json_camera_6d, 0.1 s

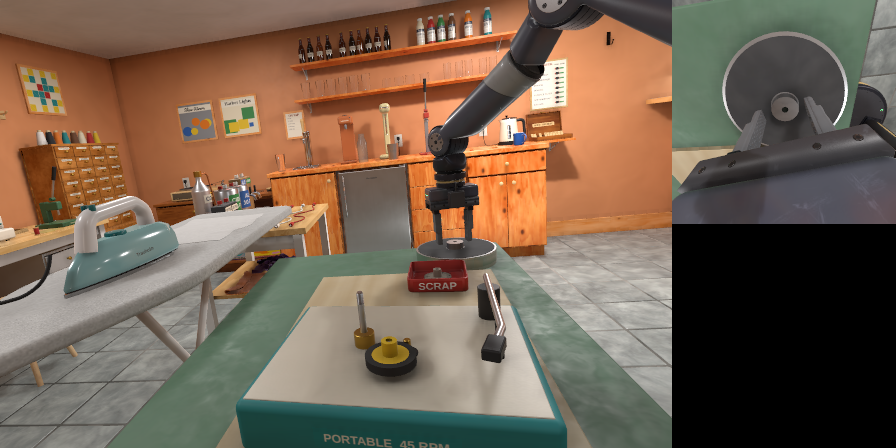R 276 31 927, 12 97 20, 99 -13 2, 58. Base. Camera 303, -12 -97 -20
{"arm": {"position": [0.276, 0.031, 0.927], "rotation": [-0.041, -0.194, 0.980, 0.992, -0.125, 0.017], "gripper": 0.058}, "base": [0.000, 0.000, 0.000]}

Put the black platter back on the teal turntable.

{"arm": {"position": [0.277, 0.038, 0.930], "rotation": [-0.041, -0.194, 0.980, 0.992, -0.125, 0.017], "gripper": 0.058}, "base": [0.000, 0.000, 0.000]}
